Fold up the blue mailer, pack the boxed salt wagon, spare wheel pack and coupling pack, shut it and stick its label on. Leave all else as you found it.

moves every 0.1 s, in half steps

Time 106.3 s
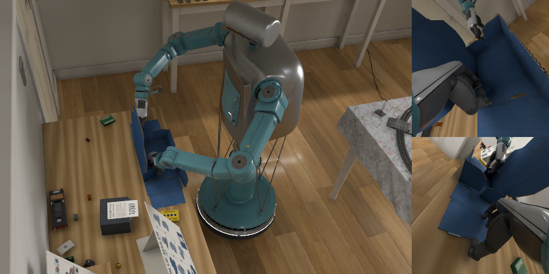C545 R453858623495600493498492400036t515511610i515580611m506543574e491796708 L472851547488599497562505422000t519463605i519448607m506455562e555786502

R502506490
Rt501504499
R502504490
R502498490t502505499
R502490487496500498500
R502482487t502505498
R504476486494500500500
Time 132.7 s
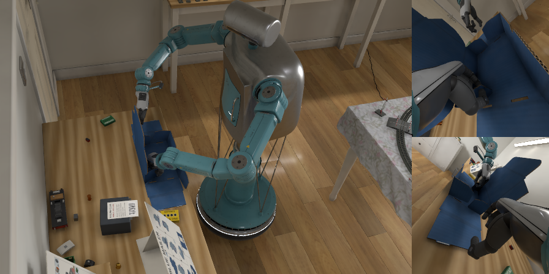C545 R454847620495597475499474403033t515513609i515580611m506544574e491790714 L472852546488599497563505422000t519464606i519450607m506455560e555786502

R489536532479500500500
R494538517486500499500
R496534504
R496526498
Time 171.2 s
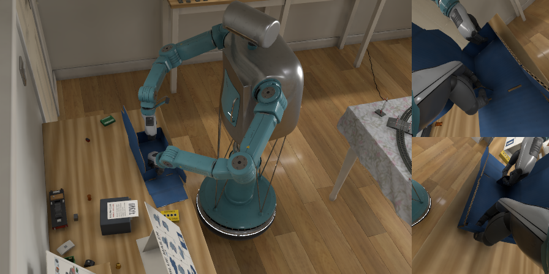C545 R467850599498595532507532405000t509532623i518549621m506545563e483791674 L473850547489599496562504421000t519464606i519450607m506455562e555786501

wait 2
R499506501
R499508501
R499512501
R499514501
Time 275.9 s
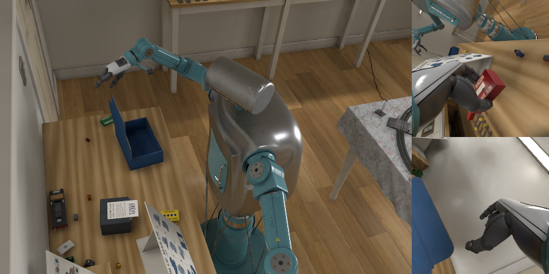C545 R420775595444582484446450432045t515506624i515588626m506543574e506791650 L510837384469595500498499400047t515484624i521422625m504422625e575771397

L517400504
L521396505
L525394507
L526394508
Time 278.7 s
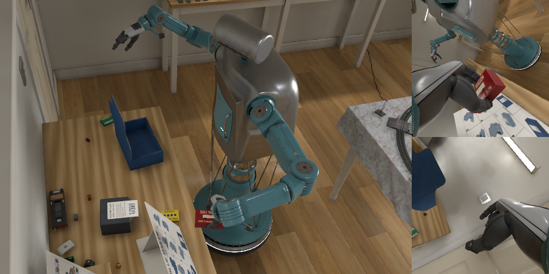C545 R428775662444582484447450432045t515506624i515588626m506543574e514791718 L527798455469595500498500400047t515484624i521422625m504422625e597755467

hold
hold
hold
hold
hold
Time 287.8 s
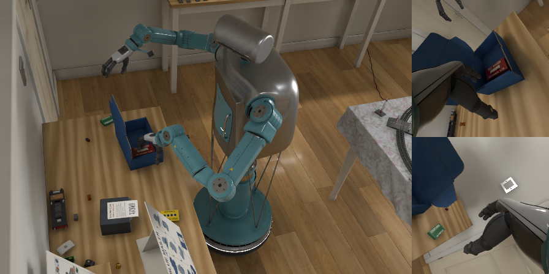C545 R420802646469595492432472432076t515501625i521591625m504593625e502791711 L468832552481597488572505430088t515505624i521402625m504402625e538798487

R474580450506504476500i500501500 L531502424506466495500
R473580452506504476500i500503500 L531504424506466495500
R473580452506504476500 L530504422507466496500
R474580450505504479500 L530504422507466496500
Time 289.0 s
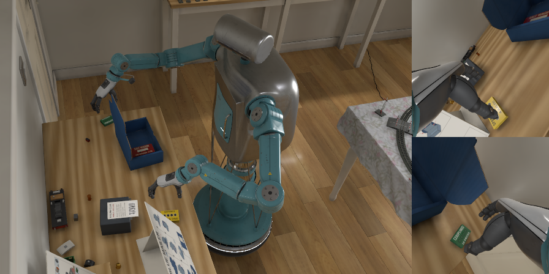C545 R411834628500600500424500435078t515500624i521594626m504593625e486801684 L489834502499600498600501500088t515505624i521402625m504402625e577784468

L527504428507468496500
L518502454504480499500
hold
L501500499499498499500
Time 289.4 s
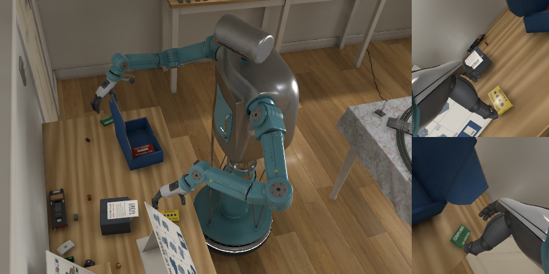C545 R411834628500600499424500435078t515500624i521594626m504593625e486801684 L492834494500600500599500513088t515505624i521402625m504402625e582778467

L499500501
hold
R500504500 L500504500
R499530499500498500500 L503530500500502500500
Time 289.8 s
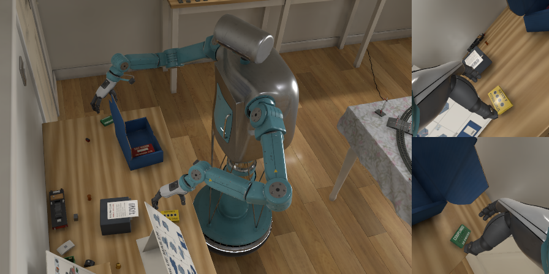C545 R411835628500600499424499435078t515500624i521594626m504593625e486802684 L492835494500600500599500513088t515505624i521402625m504402625e582778467

R497558497500496500500 L504558499e500512503
R495568497500496500500 L504568499500502500500
R495564497500496500500 L504562499
R497552500 L504552502500502500500
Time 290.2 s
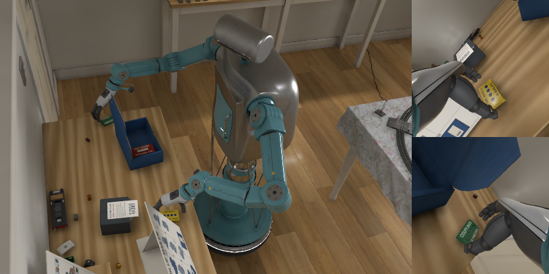C545 R410847628500600500426500433078t515500624i521594626m504593625e488805682 L493847494500600500599500512088t515505624i521402625m504402625e582782468

R499540499 L503540500
R500532500 L500534500
R500526500 L500526500
R500516500 L500514500
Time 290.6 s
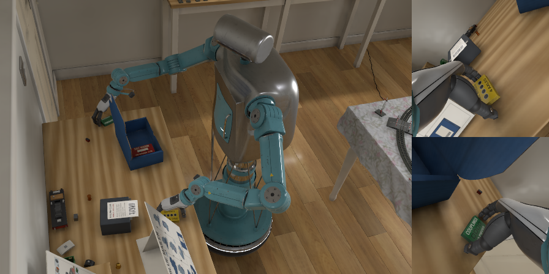C545 R410855628500600500426500433078t515500624i521594626m504593625e489807680 L493855494500600500599500511088t515505624i521402625m504402625e581786469

L500504500
hold
hold
Rt500506500i500495500m500494500 Lt500495500i500506500m500506500
Rt500512500i500490500m500488500 Lt500489500i500512500m500511500
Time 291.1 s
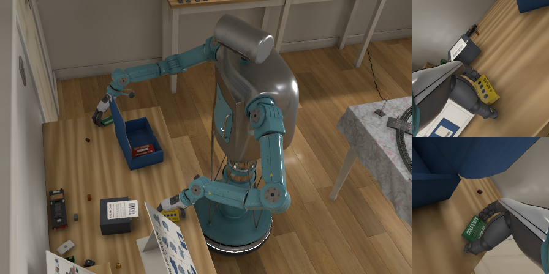C545 R410855628500600499426500433073t515503624i521591626m504591625e489807680 L493855494500600500599500511083t515502625i521405625m504403625e582786469

Rt500513500i500489500m500488500 Lt500489500i500512500m500512500
Rt500510500i500489500m500494501 Lt500490500i500505500m500511500
Rt500504500i500496500m500495500 Lt500497500i500505500m500505500
Rt500502500i500499500m500499500 Lt500501500i500501500m500501500
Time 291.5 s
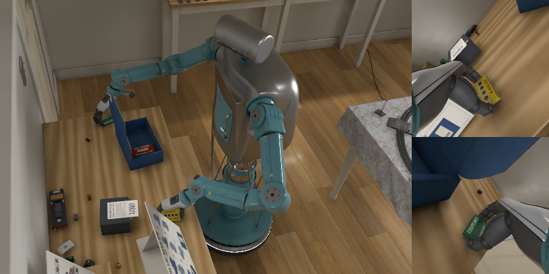C545 R410855628500600499426500433057t515510624i521583626m504582625e489807680 L493855494500600500599500511067t515495625i521413625m504412625e582786469

Rt500510499i500496499m500497499 Lt500494500i500506500m500502500
Rt501517498i500491499m500495499 Lt500486500i500509500m500504500
Rt501519498i500489499m500494499 Lt501480499i500512500m500506500
Rt501520498i500487499m500492499
Rm500491499 Lt501481498i500514499m500508499
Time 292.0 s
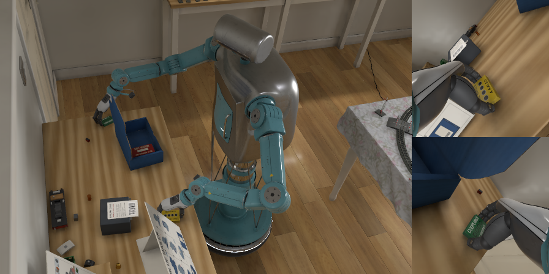C545 R410855628500600500426500433054t515513624i521582625m504582625e489807680 L493855494500600500599500511065t515492625i521413625m504412625e581786469

Ri499487499
Rt501519497
hold
hold
R501468501 L500458500
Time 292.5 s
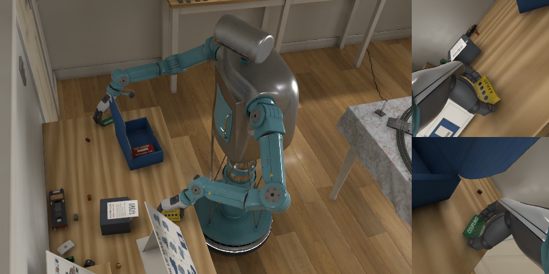C545 R410855628500600500426500433054t516512624i521581625m504581625e489807680 L493855494501600500599499511064t515493624i521414625m504414625e582786469

R504434504 L499416501
R515424514500508500500 L496404504
R530438524500518500500 L489416512t502482499i499512500m500506500
R545452538500526500500 L483434529500498500500
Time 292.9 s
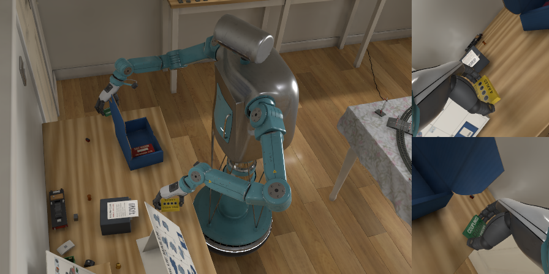C545 R415840631499600500420499439054t516512624i521581625m504581625e490805687 L491835496500600500599500511064t515493624i521414625m504414625e582779467

R555458547500532500500t501518498i500489499m501493499 L479454548500496500500
R561462550500534497500 L477474574500494500500
R557464546500532497500 L477486591500492500500
R535478527501520499500 L478496598500492500500
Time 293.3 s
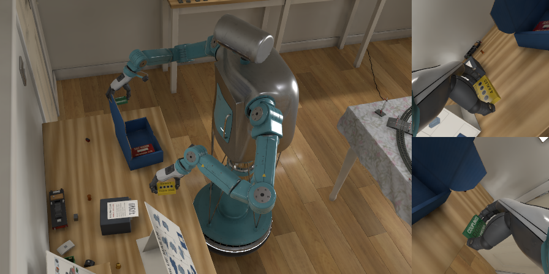C545 R427832641500600500409499460054t516512624i521581625m504581625e499803699 L487830513500600500599500516064t516493624i521414626m504414625e570788470

R512492511 L479500597500492500500e417558542
R501500501 L478500595500492500500t501481499i500513499
L475500595500492500500
L470500599500492500500
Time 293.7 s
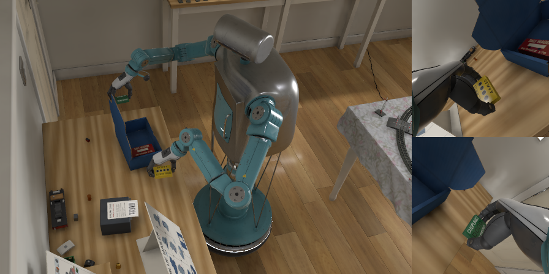C545 R427832642500600500408500461054t516512624i521581625m504581625e500803700 L482830533500600500597500522064t516493624i521415626m504414625e552800481

L466500603500492500500
L465500599500492500500
L465500590500492500500e425516578
L464502586500494500500e432506577
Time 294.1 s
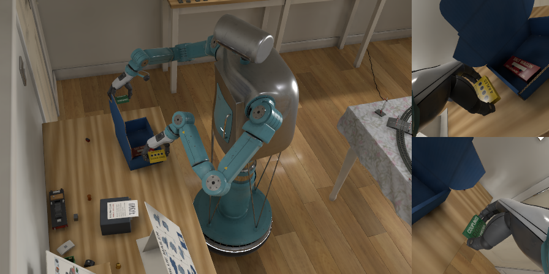C545 R427832642500600500408500461054t516512624i521581625m504581625e499803700 L475830552500600500596500528064t516493624i521415626m504414625e534807499

L460502587500494500500e439502582
L451502587500492500500
L446502586501492501500
L444504585501492501500
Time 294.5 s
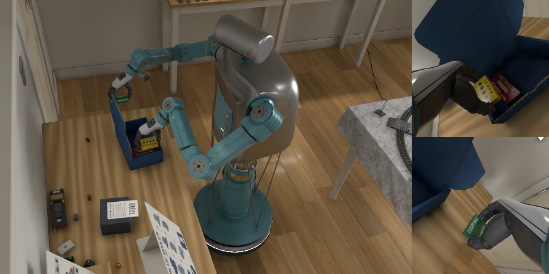C545 R427832642500600500408500461054t516512624i521581625m504581625e499803700 L464831573501600500594499534064t516493624i521415626m504414625e522807518

L443506583500492503500e457478587
L444508585499492501500e453458580
L447506579501492501500e452444570
L466504549e472460541
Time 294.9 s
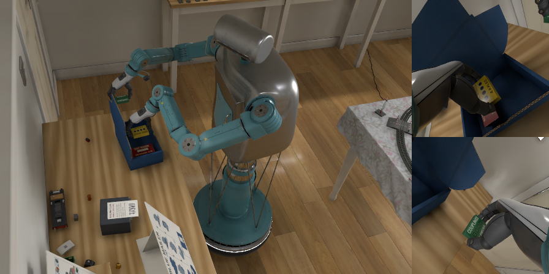C545 R427832642500600500408500461054t516512624i521581625m504581625e499803700 L453832590500600499592500540064t516493624i521415626m504414625e512799536

L488502516e491486514
hold
hold
Lt500480499m501506499
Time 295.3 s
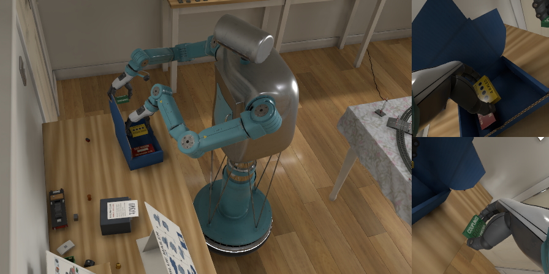C545 R427832642500600500408500461054t516512624i521581625m504581625e500803700 L452832591500600500592500540064t516493624i521415626m504414625e511797537

hold
L500516500e499498496
L500544500e498496491
L499562499e496494493
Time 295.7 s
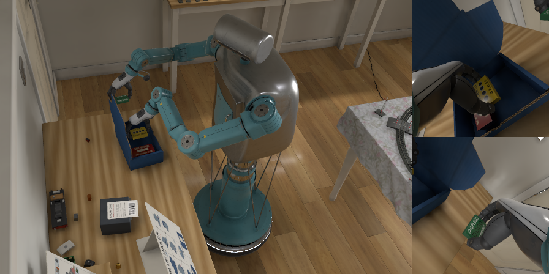C545 R427832642500600500408500461054t516512624i521581625m504581625e500803700 L452839591500600500592500539064t515493625i521415626m505414625e511796536

L499568499e496492496
L500564500500498500500e499498499
L501554499e503508503
L500540500
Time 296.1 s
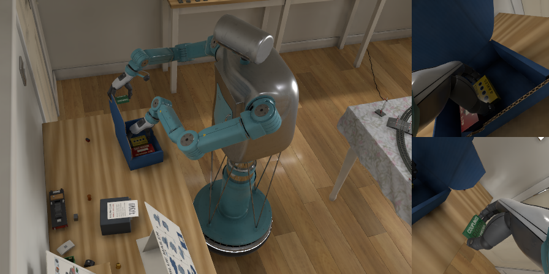C545 R427832642500600500408500461054t516512624i521581625m504581625e499803700 L452851591500600500592500540064t515493625i521415626m505414625e510796536

L500528500
R500500500 L500518500
L500508500
L500502500
hold
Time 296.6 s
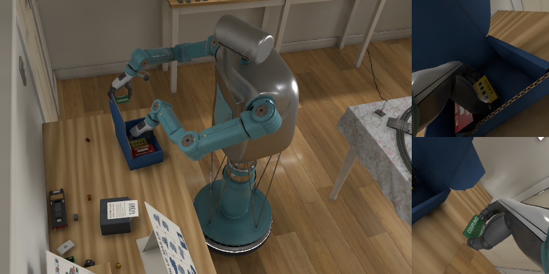C545 R427832642500600500408500461054t516512624i521581625m504581625e499803700 L452854591500600500592500540064t515493625i521415625m505414625e511798537

hold
Lt501490500i499506500m500503500
Lt500501500i500501500m500501500
Li500499500m500499500
Lt500501500i500498500m500498500
Lt500501500i500497500m500497500
Lt500502500i500497500m500496500
Lt500507500i500491500m500491500
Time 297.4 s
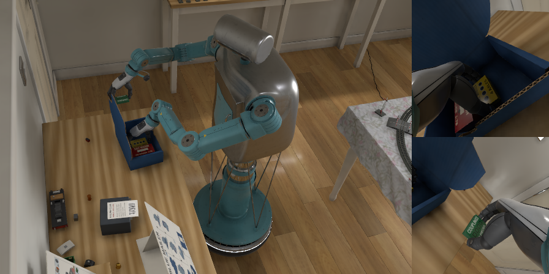C545 R427832642500600500408500461054t516512624i521581625m504581625e499803700 L452854591500600500592500540070t515497624i521412626m504412625e511798537

Lt500506500i500490500m500490500
Lt500503500i500491499m500490500
Li500498500m500493500
Li500501500
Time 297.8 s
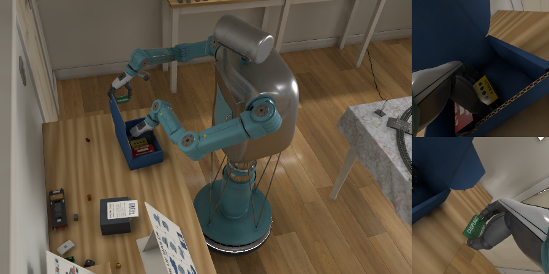C545 R427832642500600500408500461054t516512624i521581625m504581625e499803700 L452854591500600500592500540085t515503624i521402625m504403625e511798537

Li500502500
Li500502500m499499501
Lm499500501
L500496500m499501501
L500488500m500502500
L500464500m500503500
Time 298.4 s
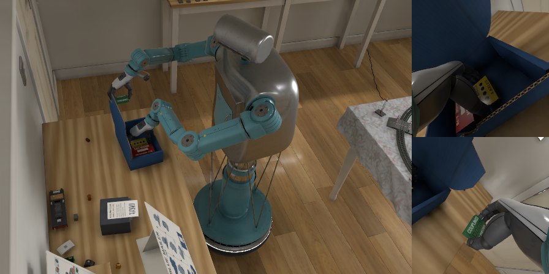C545 R427832642500600500408500461054t516512624i521581625m504581625e499803700 L452853590500600500592500540084t515502624i521405625m504402626e511798537

L500434500
L500414500m500502500e477452486
L500408500e471432486
L500430500e478442490
